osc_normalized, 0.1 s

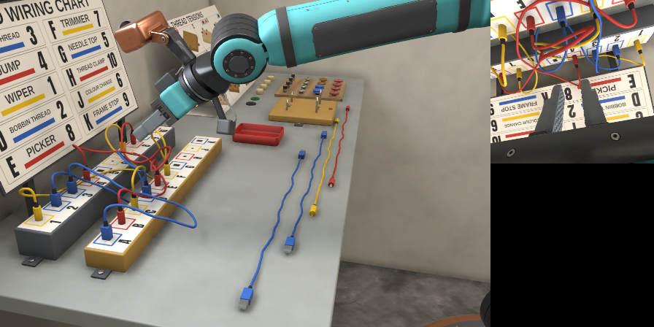R 761 146 164, 75 3 -66, -4 100 0, 22. Base. Camera 359 843 455, 28 -87 -41, -95 -31 0

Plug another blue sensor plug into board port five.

[-0.095, -0.057, 0.050, -0.026, 0.110, 0.111, 0.60, 0.000, 0.000, 0.000]
